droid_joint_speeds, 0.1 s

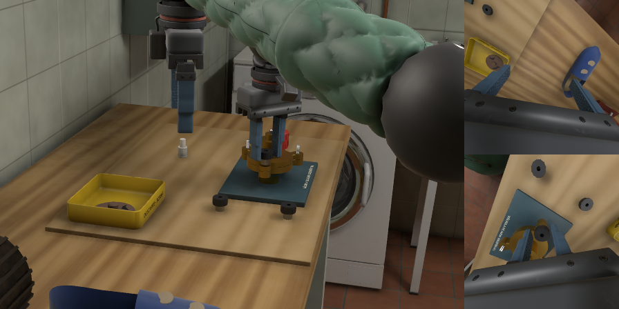R joints -24 140 17 129 120 -51 113, 589 -307 99, 0 0 -100, 91 42 0, 35. L joints 107 21 -87 92 -75 98 -108, 764 -56 248, 0 0 -100, 0 100 0, 110. Torso joints 565. Camera 854 987 553, -15 -93 -33, -99 14 4

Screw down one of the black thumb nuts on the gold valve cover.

[-0.19, -0.36, 0.36, 0.00, -0.27, -0.37, -2.03, 0.64, 0.00, 0.01, 0.00, 0.01, 0.00, 0.00, 0.00, 0.00, 0.000]
